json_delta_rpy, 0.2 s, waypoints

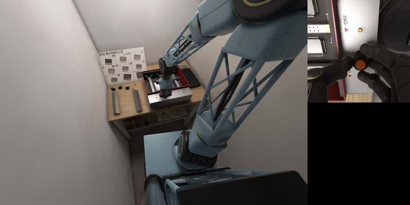R 497 51 146, 1 0 -100, -100 -5 -1, 24, tips 0 -21 175, 30 11 174, 0 26 178, -30 9 174. Base. Camera 10 195 795, 53 -7 -84, -13 -99 0

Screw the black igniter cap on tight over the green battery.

{"arm": {"position": {"x": -0.9, "y": -1.7, "z": 0.6}, "rotation": {"roll": 0.2, "pitch": 0.2, "yaw": -36.8}, "grip": 0.07, "thumb": {"thumb_x": 0.0, "thumb_y": 19.1, "thumb_z": -7.2}, "index": {"index_x": 0.0, "index_y": -1.8, "index_z": -0.6}, "middle": {"middle_x": 0.0, "middle_y": -20.0, "middle_z": -6.1}, "ring": {"ring_x": 0.0, "ring_y": -1.1, "ring_z": 0.5}}, "base": {"forward": 0.1, "left": 0.0, "turn_left": 0.0}}
